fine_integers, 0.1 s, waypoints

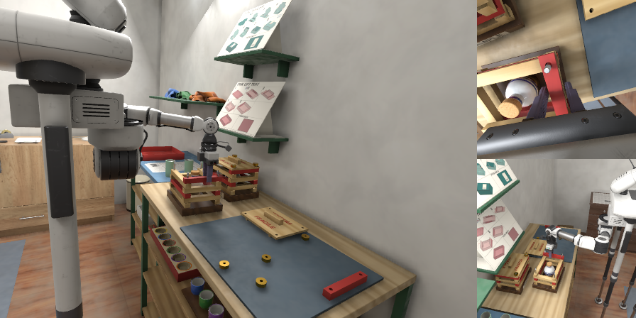R 632 219 155, 1 0 -100, -9 -100 0, 34. Base. Camera 116 -753 490, 55 80 -21, 83 -55 9
63237,21905,15523,-31374,1419,-110,3383,0,0,0

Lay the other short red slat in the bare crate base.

63237,21905,15923,-31338,1353,-93,3383,-51,8,1
